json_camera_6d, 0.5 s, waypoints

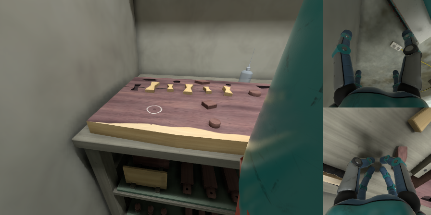R 642 -46 482, 1 87 50, -91 -20 37, 21, tips 0 -17 124, 17 0 123, 0 17 123, -17 0 123. L -205 776 -18, 0 86 50, 62 -40 68, 126, tips 0 73 123, 73 0 123, 0 -73 123, -73 0 123. Base. Head -52 30. Camera 1040, 0 -86 -50
{"right": {"position": [0.642, -0.046, 0.482], "rotation": [-0.423, 0.453, -0.784, -0.906, -0.201, 0.373], "gripper": 0.021, "thumb": [0.000, -0.017, 0.124], "index": [0.017, 0.000, 0.123], "middle": [0.000, 0.017, 0.123], "ring": [-0.017, 0.000, 0.123]}, "left": {"position": [-0.205, 0.776, -0.018], "rotation": [-0.787, -0.310, 0.533, 0.617, -0.397, 0.680], "gripper": 0.126, "thumb": [0.000, 0.073, 0.123], "index": [0.073, 0.000, 0.123], "middle": [0.000, -0.073, 0.123], "ring": [-0.073, 0.000, 0.123]}, "base": [0.000, 0.000, 0.000], "head": [-0.909, 0.527]}

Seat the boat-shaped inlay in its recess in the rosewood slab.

{"right": {"position": [0.619, -0.048, 0.471], "rotation": [-0.425, 0.453, -0.783, -0.905, -0.199, 0.376], "gripper": 0.061, "thumb": [0.000, -0.037, 0.124], "index": [0.038, 0.000, 0.123], "middle": [0.000, 0.038, 0.123], "ring": [-0.037, 0.000, 0.123]}, "left": {"position": [-0.205, 0.776, -0.018], "rotation": [-0.787, -0.310, 0.533, 0.617, -0.397, 0.680], "gripper": 0.126, "thumb": [0.000, 0.073, 0.123], "index": [0.073, 0.000, 0.123], "middle": [0.000, -0.073, 0.123], "ring": [-0.073, 0.000, 0.123]}, "base": [0.000, 0.000, 0.000], "head": [-0.908, 0.527]}
